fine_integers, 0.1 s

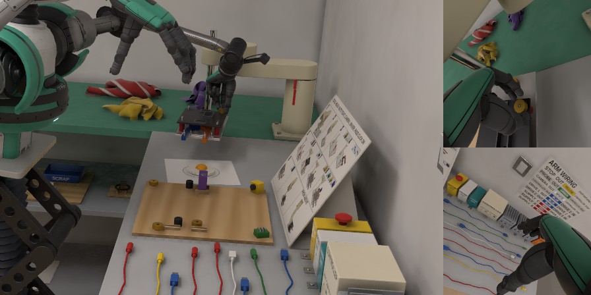R 393 -472 456, 0 0 -100, 100 0 0, 96, tips 15 -12 123, 21 106 124, 4 106 125, -13 107 122, -28 104 102. L 470 558 136, 1 0 -100, 39 -92 1, 30, tips 16 -24 124, 23 -69 125, 7 -70 124, -9 -40 62, -21 -39 56. Base. Camera 566 -1638 713, -4 95 -31, 99 7 8
39340,-47185,45555,22201,22189,43,9600,1495,-1198,12308,2111,10568,12423,395,10623,12529,-1254,10673,12161,-2815,10439,10221,46950,55811,13567,30728,6274,99,3041,1635,-2390,12397,2350,-6874,12489,658,-6989,12447,-924,-3956,6230,-2147,-3901,5603,0,0,0

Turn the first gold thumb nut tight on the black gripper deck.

39329,-47214,45574,22203,22194,48,9600,1493,-1192,12310,2113,10562,12425,393,10616,12531,-1256,10666,12164,-2816,10434,10224,46971,55883,13625,28777,12517,104,3180,1583,-2321,12397,2382,-6965,12510,658,-7021,12545,-976,-3961,6397,-2096,-3856,5753,-13,0,-2
